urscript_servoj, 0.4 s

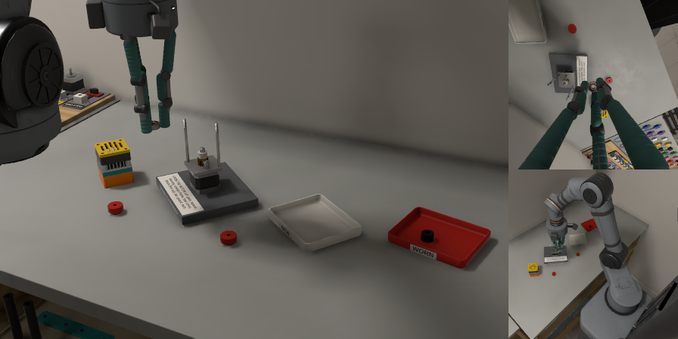R joints 33 -43 18 117 -13 52 -100, 497 -30 168, -1 0 -100, -99 -10 1, 20. Torso joints 816. Base. Camera -217 -584 535, 78 42 -46, 46 -89 -3
servoj([0.5735, -0.7477, 0.3198, 2.0477, -0.2342, 0.9086, -1.7426])
rq_move(216)
set_torso([0.816])
set_base([0.000, 0.000, 0.0000])

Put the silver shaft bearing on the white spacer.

servoj([0.5329, -0.5902, 0.5020, 1.6758, -0.3105, 1.1348, -1.9231])
rq_move(234)
